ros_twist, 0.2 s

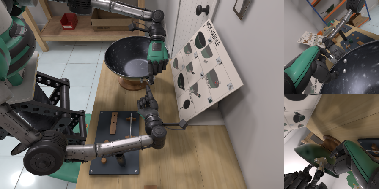R 491 -177 112, 8 90 42, 5 42 -91, 9, tips 15 30 125, 15 64 125, 6 43 74, -10 41 66, -22 39 60. L 516 -149 157, -10 -24 -97, 33 91 -26, 26, tips 17 -20 124, 16 -78 125, 6 -45 63, -10 -43 56, -22 -42 51. Base. Camera 341 -604 646, 17 60 -78, 96 -29 -1

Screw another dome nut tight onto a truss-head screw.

right_twist: {linear: {x: -0.061, y: 0.012, z: 0.034}, angular: {x: 0.02, y: -0.02, z: -0.23}}
right_gripper: {position: 0.009}
right_thumb: {thumb_x: 0.000, thumb_y: 0.000, thumb_z: 0.000}
right_index: {index_x: 0.000, index_y: 0.000, index_z: 0.000}
right_middle: {middle_x: 0.000, middle_y: 0.000, middle_z: 0.000}
right_ring: {ring_x: 0.000, ring_y: 0.000, ring_z: 0.000}
right_little: {little_x: 0.000, little_y: 0.000, little_z: 0.000}
left_twist: {linear: {x: 0.000, y: 0.000, z: 0.000}, angular: {x: 0.00, y: 0.00, z: 0.00}}
left_gripper: {position: 0.011}
left_thumb: {thumb_x: 0.000, thumb_y: 0.000, thumb_z: 0.000}
left_index: {index_x: 0.000, index_y: 0.000, index_z: 0.000}
left_middle: {middle_x: 0.000, middle_y: 0.000, middle_z: 0.000}
left_ring: {ring_x: 0.000, ring_y: 0.000, ring_z: 0.000}
left_little: {little_x: 0.000, little_y: 0.000, little_z: 0.000}
cmd_vel: {linear: {x: 0.000, y: 0.000}, angular: {z: 0.00}}
